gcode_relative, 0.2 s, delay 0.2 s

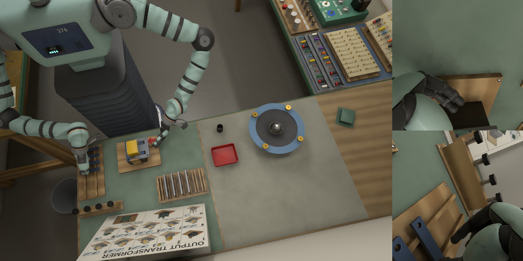R 423 -109 49, 3 -35 -94, 100 2 3, 12, tips 12 22 104, 13 56 105, 5 37 62. L 384 217 73, 70 -71 -4, 22 16 96, 40, tips 12 -14 104, 18 -66 106, 3 -66 105. Base. Camera 776 393 1097, -38 1 -93, 20 98 -7

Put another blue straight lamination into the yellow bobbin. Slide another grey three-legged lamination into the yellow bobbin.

T2 G91 G1 X1.9 Y3.7 Z-0.1 A0.0 B7.4 C-3.4 S43.8
